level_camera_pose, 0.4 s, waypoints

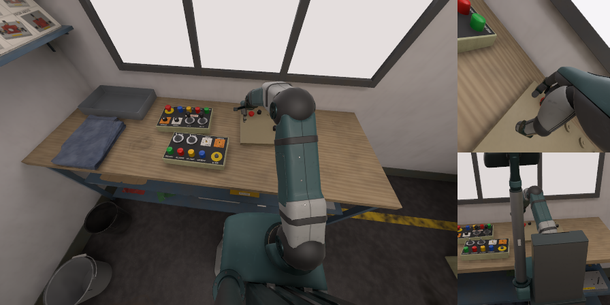R 89 638 709, 0 100 0, -11 0 99, 36, tips 15 12 124, 15 82 125, 6 44 74. Base. Camera 747, 0 82 57, 100 0 0
R522660427500600500489500599036t500500500i500500500m500500500 B500500500

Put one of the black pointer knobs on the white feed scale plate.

R552664458500600500505500600036i500499500
